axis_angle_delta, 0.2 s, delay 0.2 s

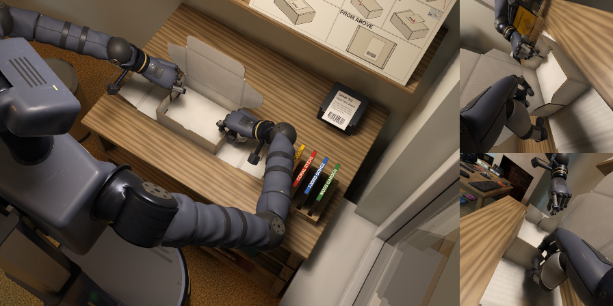R 488 -158 816, -7 36 -93, 10 93 35, 0, tips 18 37 105, 19 51 107, 7 45 63, -10 43 55, -22 41 51. L 518 53 868, 40 -2 -92, -7 100 -6, 30, tips 16 -16 109, 16 -77 108, 7 -44 71, -10 -41 61, -22 -40 56. Base. Camera -125 -498 2228, 37 19 -91, 52 -85 3

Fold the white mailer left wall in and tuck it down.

right position: -0.2 0.0 -0.5; rotation: 0.28 0.86 0.43 0.5; thumb: 0.1 1.2 -0.7; index: 0.3 -1.3 -0.9; middle: 0.0 0.0 0.0; ring: 0.0 0.0 0.0; little: 0.0 0.0 0.0
left position: -1.1 2.8 -0.8; rotation: -0.31 0.95 -0.07 15.0; gripper: 3.0; thumb: 0.0 0.0 -0.1; index: 0.0 -0.1 0.0; middle: 0.0 0.1 0.3; ring: 0.0 0.0 0.3; little: 0.1 0.0 0.3
base: 0.0 0.0 0.0
